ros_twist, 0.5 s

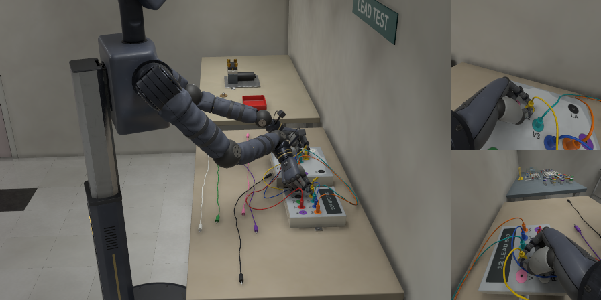R 589 -202 71, 55 -36 -75, -56 -83 -2, 0, tips 16 35 124, 16 57 126, 7 44 63, -10 43 56, -22 42 51. L 712 79 69, 20 -62 -76, -96 -28 -3, 0, tips 15 -36 125, 20 -57 126, 7 -45 64, -10 -43 56, -22 -41 51. Base. Camera -218 -1632 1008, 29 85 -43, 94 -34 -2

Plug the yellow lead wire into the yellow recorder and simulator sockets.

right_twist: {linear: {x: 0.000, y: 0.001, z: 0.015}, angular: {x: 0.00, y: 0.01, z: 0.00}}
right_gripper: {position: 0.008}
right_thumb: {thumb_x: -0.004, thumb_y: -0.046, thumb_z: 0.014}
right_index: {index_x: -0.008, index_y: 0.049, index_z: 0.014}
right_middle: {middle_x: 0.000, middle_y: -0.002, middle_z: 0.014}
right_ring: {ring_x: 0.001, ring_y: -0.005, ring_z: 0.017}
right_little: {little_x: 0.003, little_y: -0.006, little_z: 0.016}
left_twist: {linear: {x: -0.001, y: -0.002, z: 0.016}, angular: {x: 0.00, y: 0.01, z: 0.00}}
left_gripper: {position: 0.007}
left_thumb: {thumb_x: -0.003, thumb_y: 0.039, thumb_z: 0.010}
left_index: {index_x: 0.002, index_y: -0.040, index_z: 0.013}
left_middle: {middle_x: 0.000, middle_y: 0.000, middle_z: 0.000}
left_ring: {ring_x: 0.000, ring_y: 0.000, ring_z: 0.000}
left_little: {little_x: 0.000, little_y: 0.000, little_z: 0.000}
cmd_vel: {linear: {x: 0.000, y: 0.000}, angular: {z: 0.000}}
